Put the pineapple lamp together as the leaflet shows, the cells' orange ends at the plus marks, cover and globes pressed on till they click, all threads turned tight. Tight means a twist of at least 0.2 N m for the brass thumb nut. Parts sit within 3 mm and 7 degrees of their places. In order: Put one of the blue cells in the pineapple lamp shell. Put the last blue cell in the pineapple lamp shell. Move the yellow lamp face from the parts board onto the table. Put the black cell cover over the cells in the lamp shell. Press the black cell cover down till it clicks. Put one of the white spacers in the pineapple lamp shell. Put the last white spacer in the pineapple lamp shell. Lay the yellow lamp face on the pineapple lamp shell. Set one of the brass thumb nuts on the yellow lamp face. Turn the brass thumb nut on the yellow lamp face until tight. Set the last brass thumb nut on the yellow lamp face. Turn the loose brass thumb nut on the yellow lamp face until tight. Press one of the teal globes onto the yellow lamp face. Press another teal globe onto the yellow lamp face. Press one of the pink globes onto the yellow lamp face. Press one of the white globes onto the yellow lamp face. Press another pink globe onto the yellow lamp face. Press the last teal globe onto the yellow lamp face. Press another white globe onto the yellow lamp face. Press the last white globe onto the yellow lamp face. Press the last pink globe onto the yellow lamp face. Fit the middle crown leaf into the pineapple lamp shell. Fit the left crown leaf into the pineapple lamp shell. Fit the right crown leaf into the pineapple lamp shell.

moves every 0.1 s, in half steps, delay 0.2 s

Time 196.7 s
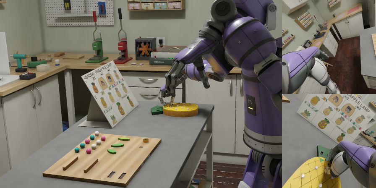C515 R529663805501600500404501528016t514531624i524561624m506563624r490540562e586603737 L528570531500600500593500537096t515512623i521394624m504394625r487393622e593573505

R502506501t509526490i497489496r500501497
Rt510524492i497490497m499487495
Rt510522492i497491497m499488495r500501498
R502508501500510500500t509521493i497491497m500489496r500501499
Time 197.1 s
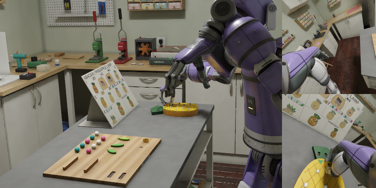C515 R529663805501600500414500551015t511531623i525560624m506563624r490541558e593606735 L528570531500600500593500537096t515512623i521394624m504394625r487393622e593573505

R502508501500524500500
R503508500500532500500t508520493m500490496r499502499
R503508500498534499500i498491497
R503508500498528499500
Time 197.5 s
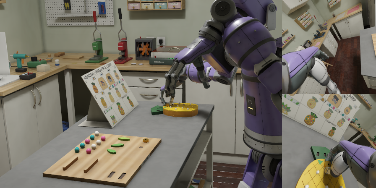C515 R529663805500600501420500559016t513531624i524561625m506563625r490542556e594607735 L528570531500600500593500537096t515512623i521394624m504394625r487393622e593573505

Rt507521493
Rt508522493i497490497m500489496
hold
hold
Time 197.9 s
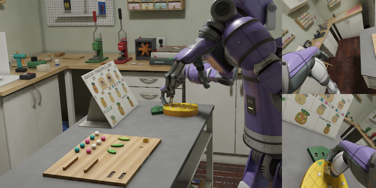C515 R529663805500600500429500570015t513531624i524560625m505563625r489543556e595608734 L528570531500600500593500537096t515512623i521394624m504394625r487393622e593573505

R503508500500506500500
R504510501500518500500t508520493i498491497m500490496
R504510501498528499500
R504508501498534499500
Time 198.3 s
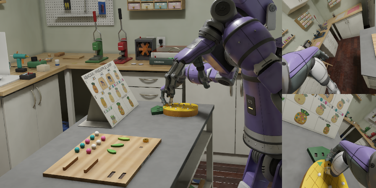C515 R528663805500600501431499572016t514531624i524561625m505563625r489543556e596608733 L528570531500600500593500537096t515512623i521394624m504394625r487393622e593573505

R504508501498532499500
R504508501498520499500
hold
hold
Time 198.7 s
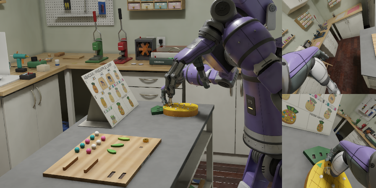C515 R528663805500600500445500584016t514531624i524560625m505563625r489543556e595610732 L528570531500600500593500537096t515512623i521394624m504394625r487393622e593573505

hold
R504510501500512497500
R504510501500526497500
R504510501498534499500
R504510501498536499500
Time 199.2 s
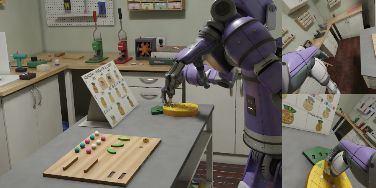C515 R528663805500600500450500586016t514531624i524560625m505563625r489543556e595611732 L528570531500600500593500537096t515512623i521394624m504394625r487393622e593573505

R504510501500528500500
hold
hold
hold
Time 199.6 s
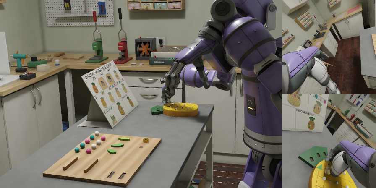C515 R528663805500600501469499595016t514531624i524560625m505563625r489543556e592613731 L528570531500600500593500537096t515512623i521394624m504394625r487393622e593573505

R506510502498512499500
R506510502498526499500
R506510502498534499500t509521493
R506510502500536497500
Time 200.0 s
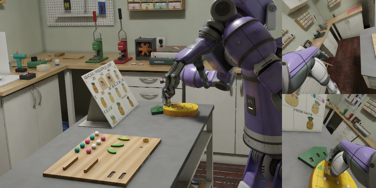C515 R528663805500600501472499596016t514531624i524560625m505563625r489543556e591613731 L528570531500600500593500537096t515512623i521394624m504394625r487393622e593573505

R507508501500528497500
hold
hold
hold
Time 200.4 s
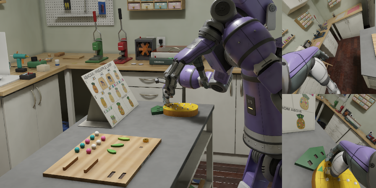C515 R528663805500600501492499600016t513531624i524560625m505563625r489543556e587615730 L528570531500600500593500537096t515512623i521394624m504394625r487393622e593573505

R504502501498492499500t507514496i498494498m500493497
R506502502498480499500t502503499i499499499m500498499
R509498502498470499500t500499500i500501500m500501500
R507494501498468499500t500499500i500501500
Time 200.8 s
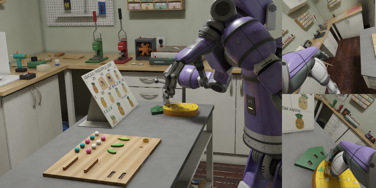C515 R528663805500600501493499600016t513531624i524560625m505563625r489543556e588615730 L528570531500600500593500537096t515512623i521394624m504394625r487393622e593573505

R504494501500478500500t500498500i500501500m500502500
Rt500498500i500502500m500502500
Rt500494500i500508500m500507500r500499502
Rt501494500i500509500m501505500r500499505
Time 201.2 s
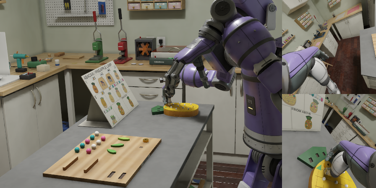C515 R529662805501600500472500596021t513528624i525563625m505565625r489543556e592613731 L528570531500600500593500537096t515512623i521394624m504394625r487393622e593573505

Rt501496500i499506500r500499505
Rr500499505
R500502500t501500500r501499505
Rr501499504
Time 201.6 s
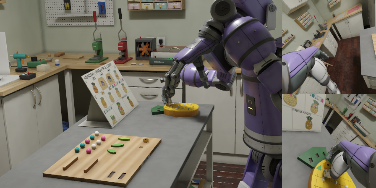C515 R529662805501600500471500596033t514523624i524571625m506571625r489542560e592613731 L528570531500600500593500537096t515512623i521394624m504394625r487393622e593573505

R500502500r500499503
hold
hold
R498482499t500499500i500501500m500502500
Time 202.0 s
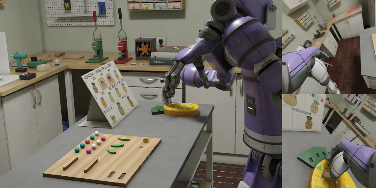C515 R529662805501600500471500596034t515522624i524572625m506571625r490541565e592613731 L528570531500600500593500537096t515512623i521394624m504394625r487393622e593573505

R498462493500496500500
R489454469500482500500
R483460438498466499500
R473470405498450499500
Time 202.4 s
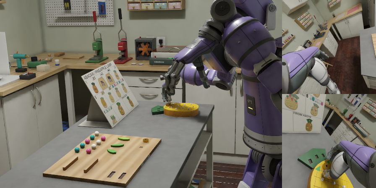C515 R529659805500600501470500595035t515522624i524572625m506572625r490540566e593612731 L528570531500600500593500537096t515512623i521394624m504394625r487393622e593573505

R466482384497440500500
R463492369497432500500e551500484
R462498363497428500500
R461500365497428500500
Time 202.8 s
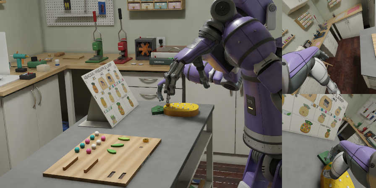C515 R524652788501600501442500582036t515522624i524573625m506573625r490540566e601613729 L528570531500600500593500537096t515512623i521394624m504394625r487393622e593573505

R461500365497428500500
R459500361497426500500
R459500361496426502500
R459498361496426502500
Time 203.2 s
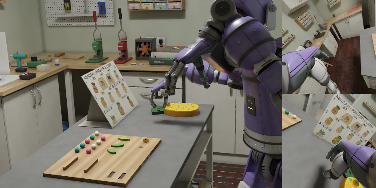C515 R515652757501600501407500537036t515522624i524573625m506573625r490540566e608612727 L528570531500600500593500537096t515512623i521394624m504394625r487393622e593573505

R459498361497426500500
R461500362497428500500
R460500364497428500500
R462504368497430500500
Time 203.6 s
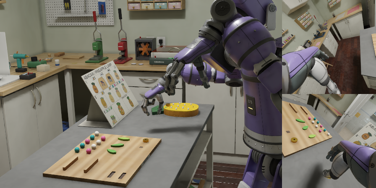C515 R507651728501600500401500487036t515522624i524573625m506573625r490540566e605610730 L528570531500600500593500537096t515512623i521394624m504394625r487393622e593573505

R464508375499432502500
R466520384499438502500
R471530401497448500500
R479540433497466500500
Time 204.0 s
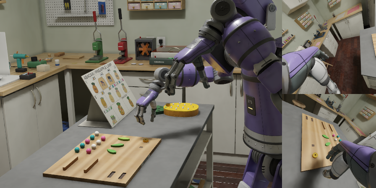C515 R499653702500600500419500442036t515522624i524573625m506573625r490540566e591607735 L528570531500600500593500537096t515512623i521394624m504394625r487393622e593573505

R487542462499480502500
R496528486500492500500
R499512494
hold
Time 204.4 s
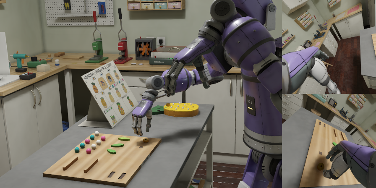C515 R495660690501600499434500425036t515522624i524573625m506573625r490540566e578607735 L528570531500600500593500537096t515512623i521394624m504394625r487393622e593573505

R500500500
hold
hold
R507512495499498502500
R513526493500496503500
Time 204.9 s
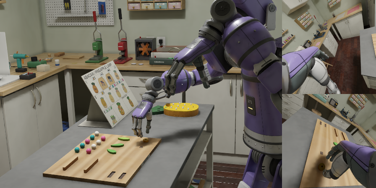C515 R495661690501600499434500425036t515522624i524573625m506573625r490540566e578607735 L528570531500600500593500537096t515512623i521394624m504394625r487393622e593573505

R513536493
R505534497
R500520500
R500508500
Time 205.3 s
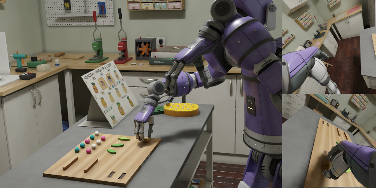C515 R497665688500600499435499424036t515522624i524573625m506573625r490540566e579609734 L528570531500600500593500537096t515512623i521394624m504394625r487393622e593573505

hold
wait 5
Rt500504500i500496500m500496500
hold
Rt500504500i500496500m500496500
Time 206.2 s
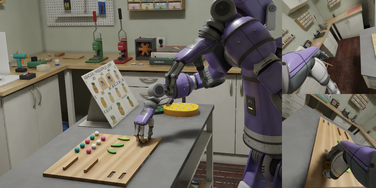C515 R497668688500600499435499424036t515522624i524573625m506573625r490540566e579610734 L528570531500600500593500537096t515512623i521394624m504394625r487393622e593573505

Rt500503500i500496500m500495500
Rt500503500i500496500
Rt500503500i500496500m500495500
Rt500503500i500496500m500495500
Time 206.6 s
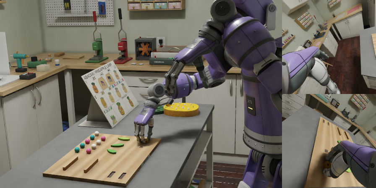C515 R497668688500600499435499424026t515526624i524567625m506568625r490540566e579610734 L528570531500600500593500537096t515512623i521394624m504394625r487393622e593573505

Rt500501500i500496500m500495500
Rt500499500i500496500m500501500
Rt500501500i500499500m500499500
Rt500506499m500497499
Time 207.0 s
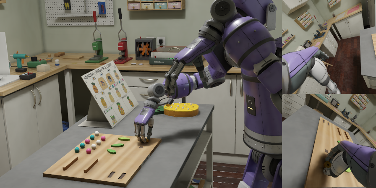C515 R497668688500600499435499424020t515527624i524562625m506563626r490540566e579610734 L528570531500600500593500537096t515512623i521394624m504394625r487393622e593573505

Rt501510498i499498499m500495498r500500497
Rt501508498
Rt501508498i499497499r500500497
Rr500500497
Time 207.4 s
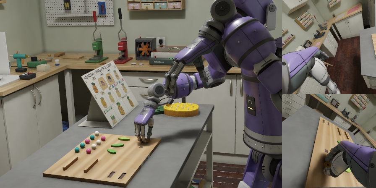C515 R497668688500600500435499424019t515528624i524562625m506563626r490540565e579610734 L528570531500600500593500537096t515512623i521394624m504394625r487393622e593573505

Rt500507498
Rr500500497
R502488501
R502466504r500501497
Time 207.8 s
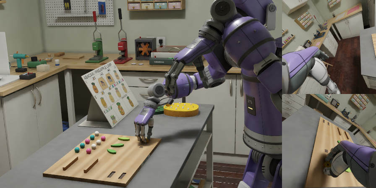C515 R497668688500600500435499424018t516529624i523562625m506563625r490540561e579610734 L528570531500600500593500537096t515512623i521394624m504394625r487393622e593573505

R511448521500504500500
R529442551500512500500
R551452581501518498500t500508498i500496499r500501499
R564468604501524498500t500509498m500495498r500501499
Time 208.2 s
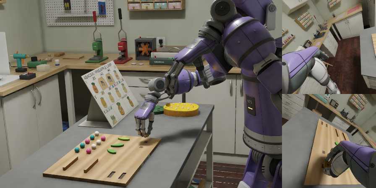C515 R499660691499600500434499425019t515529624i523562625m506563625r490541558e581608735 L528570531500600500593500537096t515512623i521394624m504394625r487393622e593573505

R567486612500526500500t500510498i499495499m500494498r500501499
R571496620500528500500t500511498r500501499
R571502620501526498500
R573502621500528497500t500511497
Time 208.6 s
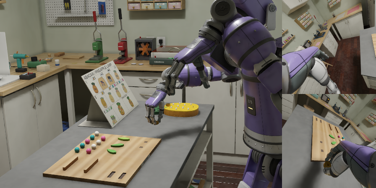C515 R510654709499600499423499436018t515529624i524562625m507563625r490542557e600605734 L528570531500600500593500537096t515512623i521394624m504394625r487393622e593573505

R573502621500528497500
R574502622501528498500t500509497i500496498m499495498
R574502622501528498500t500510497m499494497
R570502619500528500500t500509498m500494498
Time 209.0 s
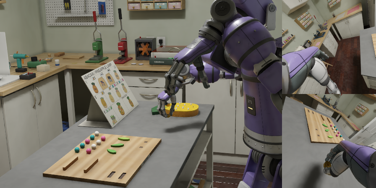C515 R527655737500600499411500454018t515529624i524562625m507563625r490543556e615603729 L528570531500600500593500537096t515512623i521394624m504394625r487393622e593573505

R571502620501528498500t501510498i499496499
R573502621501528498500
R571502620501528498500t501511497
R568502614501526498500
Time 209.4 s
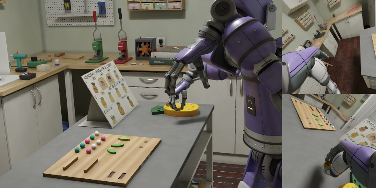C515 R542655762500600499404500473018t515529624i524562625m507563626r490543556e621602727 L528570531500600500593500537096t515512623i521394624m504394625r487393622e593573505

R564504609501524498500t501510497
R560510601501524498500
R548516581501520498500
R534524560503514500500
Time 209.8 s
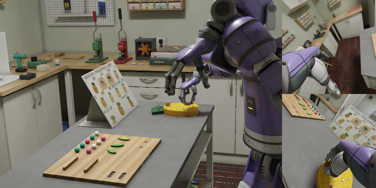C515 R556655785500600499400500491018t515529624i524562625m507563626r490543556e619600729 L528570531500600500593500537096t515512623i521394624m504394625r487393622e593573505

R517522534503508500500
R506512515
hold
hold
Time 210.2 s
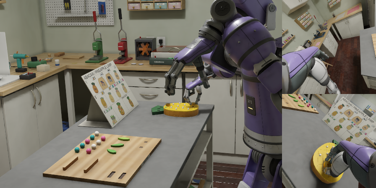C515 R563659796500600499400500500018t515529624i524562625m507563626r490543556e613600732 L528570531500600500593500537096t515512623i521394624m504394625r487393622e593573505

hold
R498502499503500500500
R497504500504500501500
R497506500506500502500
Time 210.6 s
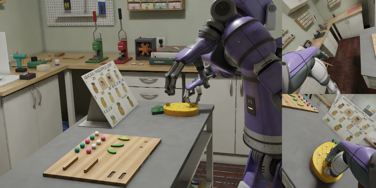C515 R563660796500600500400500500018t515529624i524562625m507563626r490543556e613600733 L528570531500600500593500537096t515512623i521394624m504394625r487393622e593573505

R497506500
R500508500
R500508500
hold
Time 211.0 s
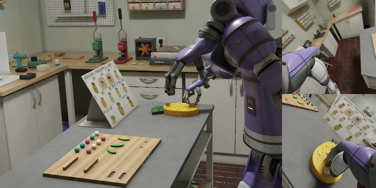C515 R562661796499600503400499500018t515529624i524562625m507563626r490543556e614601731 L528570531500600500593500537096t515512623i521394624m504394625r487393622e593573505

hold
R500500500
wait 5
R498500499500506500500t502517495i499493498m499491496
R500500500500516500500t503523492i498490496m499488494
R500502500500548500500t503524492
